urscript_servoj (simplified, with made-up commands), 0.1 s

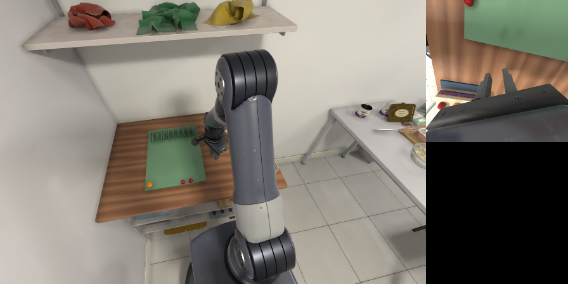R joints 0 42 97 0 40 -114, 482 -3 68, 1 0 -100, 91 41 1, 26. Torso joints 510. Base. Head -16 50. Camera 16 133 741, 62 -17 -77, -27 -96 0
servoj([0.0057, 0.7335, 1.6956, -0.0053, 0.6989, -1.9907])
rq_move(194)
set_torso([0.510])
set_base([0.000, 0.000, 0.0000])
set_head([-0.2709, 0.8713])

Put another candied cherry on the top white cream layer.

servoj([-0.1330, 0.7020, 1.7987, 0.0039, 0.6310, -1.8565])
set_base([0.000, 0.000, -0.0001])
set_head([-0.2696, 0.8713])
